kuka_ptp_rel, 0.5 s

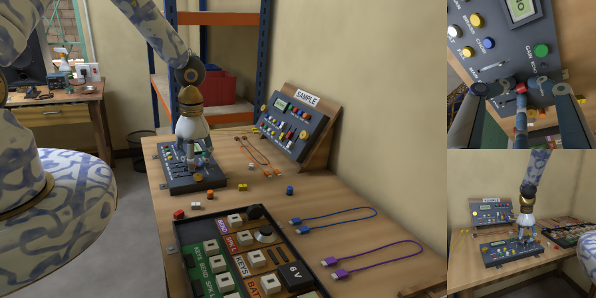R joints -62 48 -38 113 50 37 41, 422 220 42, 0 0 -100, 63 -77 0, 25, tips 0 -20 146, 18 10 146, -18 11 146. Torso joints 573. Base. Camera 270 -465 426, 30 85 -43, 95 -32 1

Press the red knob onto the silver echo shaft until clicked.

PTP_REL {A1 -0.01, A2 -0.07, A3 -0.01, A4 0.08, A5 0.01, A6 -0.03, A7 -0.04}
GRIP(0.3)
SET_thumb({thumb_x 0.0, thumb_y 5.3, thumb_z -4.2})
SET_index({index_x -7.7, index_y -4.3, index_z -5.2})
SET_middle({middle_x 7.5, middle_y -4.4, middle_z -6.0})
